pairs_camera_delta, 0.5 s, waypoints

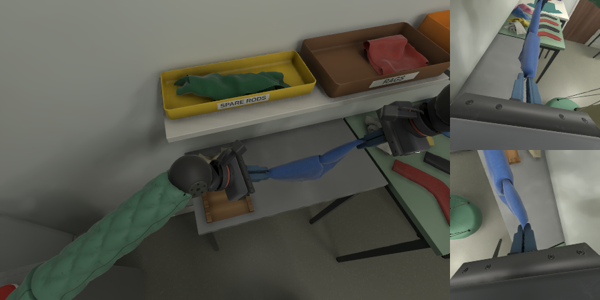R 354 -17 543, -29 31 91, -15 -95 27, 2. L 101 61 549, 82 4 57, 28 84 -47, 7. Base. Camera 748, -3 -52 -85

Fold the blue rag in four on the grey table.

R: position x=+1 y=+0 z=-1 rotation rx=-0.1 ry=-0.1 rz=+0.1 grip=-2 | L: position x=-1 y=+0 z=+0 grip=-2 | base forward=+1 left=+0 turn_left=+0.0
